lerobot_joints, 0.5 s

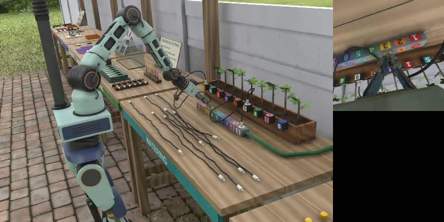R joints -26 48 -17 111 3 -21 17, 666 100 932, 71 1 -71, 0 100 1, 10. Torso joints 441. Base. Camera -160 -1485 1595, 32 88 -36, 92 -38 -9
{"j1.pos": -26.2, "j2.pos": 47.9, "j3.pos": -16.6, "j4.pos": 111.0, "j5.pos": 3.0, "j6.pos": -20.9, "j7.pos": 16.9, "grip.pos": 7, "t1.pos": 440.8, "forward.pos": 0.0, "left.pos": 0.0, "turn_left.pos": 0.0}

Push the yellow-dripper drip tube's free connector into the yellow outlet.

{"j1.pos": -25.1, "j2.pos": 50.8, "j3.pos": -15.4, "j4.pos": 107.9, "j5.pos": 2.2, "j6.pos": -16.2, "j7.pos": 16.9, "grip.pos": 0, "t1.pos": 439.5, "forward.pos": 0.0, "left.pos": 0.0, "turn_left.pos": 0.0}
